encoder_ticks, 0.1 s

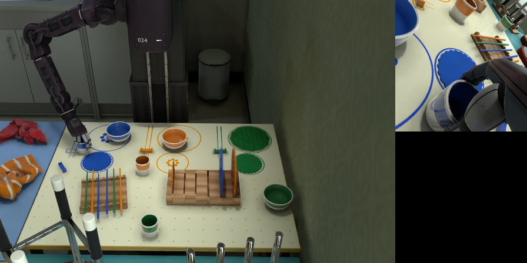R joints -18 72 -47 100 -6 2 45, 226 -299 45, 0 0 -100, 72 70 0, 71, tips 13 -3 105, 20 80 105, 5 82 105, -8 34 55, -18 32 50. Torso joints 811. Base. Camera 1623 184 1177, -79 0 -61, -1 100 1
1842,2870,1508,3189,1978,2067,2564,71,13,-3,105,20,80,105,5,82,105,-8,34,55,-18,32,50,811,0,0,2048

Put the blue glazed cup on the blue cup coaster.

1852,2873,1497,3187,1977,2072,2564,65,13,0,105,20,75,105,5,77,105,-8,34,55,-17,32,49,812,0,0,2048
